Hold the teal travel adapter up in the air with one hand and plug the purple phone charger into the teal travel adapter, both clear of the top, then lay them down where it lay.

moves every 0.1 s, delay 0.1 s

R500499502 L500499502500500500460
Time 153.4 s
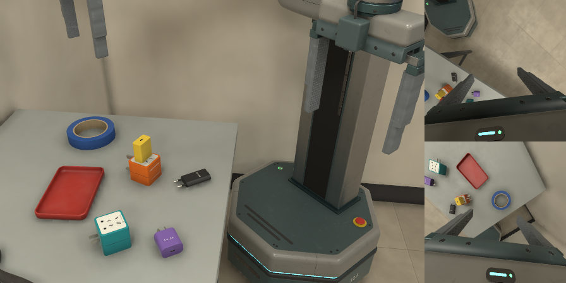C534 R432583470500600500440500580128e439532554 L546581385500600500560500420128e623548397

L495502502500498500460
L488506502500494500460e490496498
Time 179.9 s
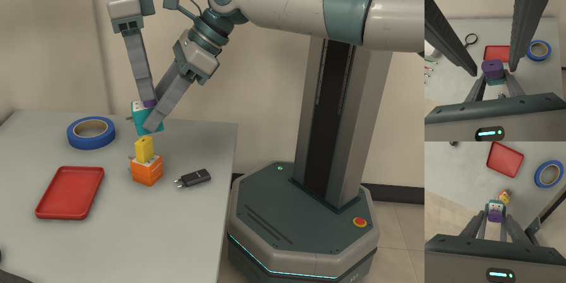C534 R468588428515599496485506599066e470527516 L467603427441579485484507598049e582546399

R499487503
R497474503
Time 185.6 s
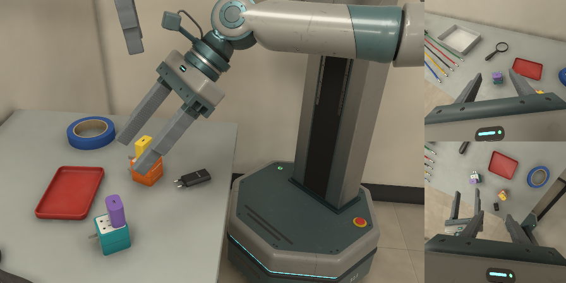C534 R465567429515599496485506599066e477516513 L463599394435570469457500590079e590549398

done
